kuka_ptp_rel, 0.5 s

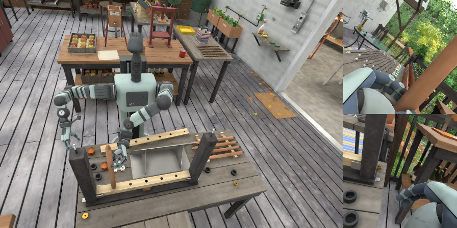R joints 123 135 77 137 68 4 -54, 301 -401 821, 21 45 -87, 91 -42 0, 65, tips 13 0 104, 20 78 105, 5 78 105, -8 34 55. L joints 115 -14 60 87 43 64 81, 578 -187 989, 57 -82 0, -82 -57 1, 20, tips 12 -22 104, 20 -55 105, 5 -55 105, -9 -36 47. Torso joints 610. Base. Camera 1093 -147 1814, -67 29 -68, 26 95 15

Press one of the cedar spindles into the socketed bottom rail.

R: PTP_REL {A1 0.02, A2 -0.10, A3 -0.08, A4 -0.09, A5 -0.02, A6 0.04, A7 0.00}
R: GRIP(65.6)
L: PTP_REL {A1 -0.34, A2 -0.12, A3 -0.36, A4 -0.49, A5 -0.59, A6 -0.75, A7 -0.17}
L: GRIP(4.8)
L: SET_thumb({thumb_x 1.0, thumb_y -2.0, thumb_z -2.0})
L: SET_index({index_x -0.2, index_y 1.0, index_z 0.0})
L: SET_middle({middle_x -0.3, middle_y 1.9, middle_z -1.7})
